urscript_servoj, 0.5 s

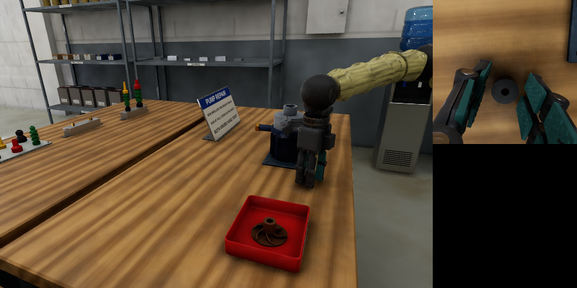R joints 119 58 68 124 -76 -85 -102, 600 -240 25, 0 -1 -100, -28 -96 1, 43. Torso joints 426. Camera 491 471 390, 46 -81 -36, -88 -48 -3
servoj([2.0847, 1.0087, 1.1887, 2.1562, -1.3229, -1.4835, -1.7784])
rq_move(158)
set_torso([0.426])

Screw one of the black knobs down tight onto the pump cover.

servoj([2.0835, 1.0092, 1.1863, 2.1573, -1.3256, -1.4793, -1.7776])
rq_move(220)
